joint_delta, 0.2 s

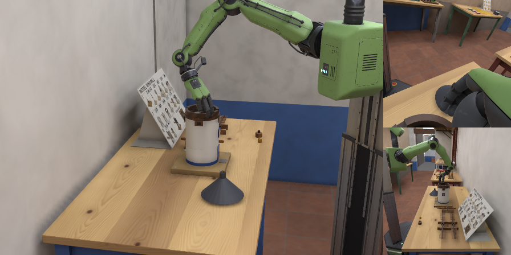R joints -54 138 87 60 68, 422 -331 1048, -26 -5 -96, 4 100 -7, 26, tips 15 26 124, 24 67 126, 7 67 125, -10 40 66. Torso joints 782. Base. Camera 1176 1351 1643, -36 -87 -34, -92 38 0

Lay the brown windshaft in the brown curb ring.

R510500493524508501t500500500i500500500r500501499 T504 B500500500
